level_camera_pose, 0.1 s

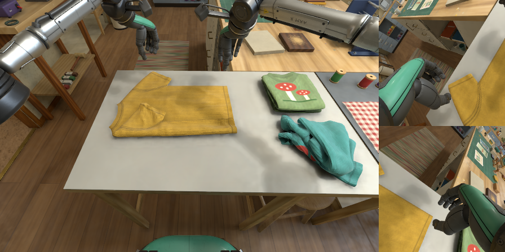R 113 327 521, 0 100 -6, -1 6 100, 36, tips 15 21 125, 21 72 125, 4 72 125, -13 73 122, -27 74 109. L -141 327 575, -3 100 -4, -48 -5 -88, 36, tips 15 -22 124, 21 -72 125, 4 -73 125, -13 -73 122, -28 -75 109. Base. Head 0 46. Camera 1301, 0 79 61, 100 0 0
R528582380500600494499506600036t500500500i500500500m500500500r500500500l500500500 L465582394497600496452495412036t500500500i500500500m500500500r500500500l500500500 B500500500 E500500

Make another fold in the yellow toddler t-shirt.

R528587381500600494499506600036 L465588394497600496452495412036t500501500
